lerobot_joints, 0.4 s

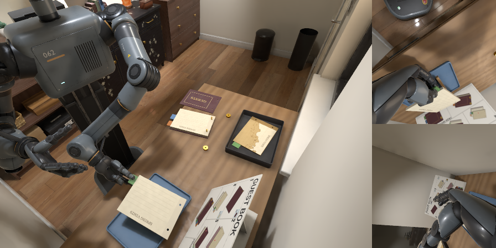R joints -33 22 8 134 -89 33 -128, 430 -171 363, 41 89 21, 87 -31 -38, 96, tips 17 -13 122, 29 106 123, 6 107 125, -18 107 121. L joints 79 1 -115 92 38 -94 -32, 465 -69 106, 93 37 -5, 5 1 100, 0, tips 17 -49 120, 25 -64 124, 6 -66 123, -13 -42 56. Torso joints 743. Camera 912 -154 812, -52 43 -73, 68 73 -5
{"right_j1.pos": -32.9, "right_j2.pos": 22.0, "right_j3.pos": 7.6, "right_j4.pos": 133.9, "right_j5.pos": -89.2, "right_j6.pos": 33.5, "right_j7.pos": -127.6, "right_grip.pos": 100, "right_thumb_x.pos": 16.8, "right_thumb_y.pos": -12.7, "right_thumb_z.pos": 121.9, "right_index_x.pos": 29.1, "right_index_y.pos": 106.0, "right_index_z.pos": 123.5, "right_middle_x.pos": 5.6, "right_middle_y.pos": 107.0, "right_middle_z.pos": 124.6, "right_ring_x.pos": -18.0, "right_ring_y.pos": 106.8, "right_ring_z.pos": 121.1, "left_j1.pos": 78.6, "left_j2.pos": 1.3, "left_j3.pos": -115.3, "left_j4.pos": 92.1, "left_j5.pos": 38.5, "left_j6.pos": -94.4, "left_j7.pos": -32.4, "left_grip.pos": 0, "left_thumb_x.pos": 17.0, "left_thumb_y.pos": -49.3, "left_thumb_z.pos": 119.9, "left_index_x.pos": 25.1, "left_index_y.pos": -64.0, "left_index_z.pos": 123.8, "left_middle_x.pos": 5.6, "left_middle_y.pos": -66.0, "left_middle_z.pos": 122.8, "left_ring_x.pos": -13.5, "left_ring_y.pos": -42.0, "left_ring_z.pos": 56.4, "t1.pos": 743.5}

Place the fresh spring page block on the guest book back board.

{"right_j1.pos": -33.0, "right_j2.pos": 22.0, "right_j3.pos": 7.6, "right_j4.pos": 134.0, "right_j5.pos": -89.2, "right_j6.pos": 33.5, "right_j7.pos": -127.6, "right_grip.pos": 100, "right_thumb_x.pos": 16.8, "right_thumb_y.pos": -12.7, "right_thumb_z.pos": 121.9, "right_index_x.pos": 29.1, "right_index_y.pos": 105.9, "right_index_z.pos": 123.5, "right_middle_x.pos": 5.6, "right_middle_y.pos": 107.0, "right_middle_z.pos": 124.6, "right_ring_x.pos": -18.0, "right_ring_y.pos": 106.8, "right_ring_z.pos": 121.1, "left_j1.pos": 78.8, "left_j2.pos": 0.8, "left_j3.pos": -115.6, "left_j4.pos": 92.1, "left_j5.pos": 38.0, "left_j6.pos": -95.5, "left_j7.pos": -31.8, "left_grip.pos": 0, "left_thumb_x.pos": 24.0, "left_thumb_y.pos": -78.4, "left_thumb_z.pos": 100.5, "left_index_x.pos": 23.2, "left_index_y.pos": -45.0, "left_index_z.pos": 116.7, "left_middle_x.pos": 5.6, "left_middle_y.pos": -50.4, "left_middle_z.pos": 116.5, "left_ring_x.pos": -13.4, "left_ring_y.pos": -42.1, "left_ring_z.pos": 56.3, "t1.pos": 743.5}
